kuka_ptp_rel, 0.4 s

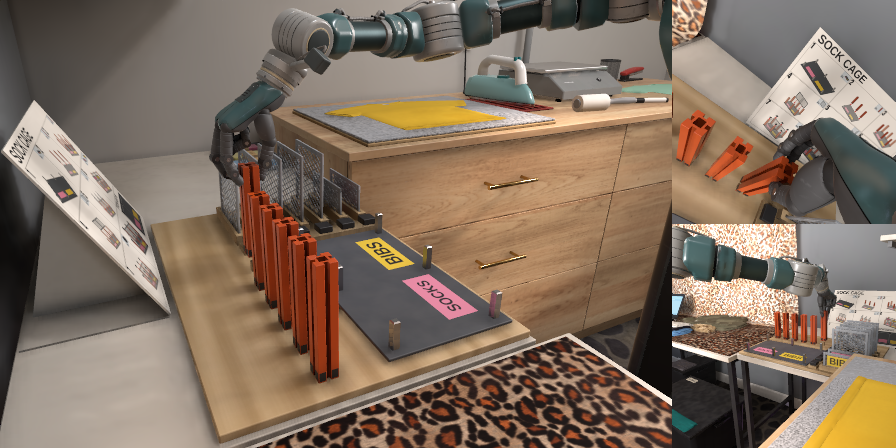R joints 73 41 -69 58 59 -57 24, 742 -319 178, -1 0 -100, 99 -11 -1, 20, tips 15 28 124, 24 64 125, 7 64 124, -9 40 58, -21 39 53. Torso joints 667. Base. Camera 1011 380 401, -48 -79 -39, -85 52 -1

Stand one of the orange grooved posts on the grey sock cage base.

PTP_REL {A1 -1.20, A2 13.06, A3 0.02, A4 20.79, A5 -0.18, A6 -4.93, A7 8.48}
GRIP(6.0)
SET_ring({ring_x -0.1, ring_y 1.1, ring_z -0.9})
SET_little({little_x -0.4, little_y 1.0, little_z -0.8})
SET_torso({t1 0.9})
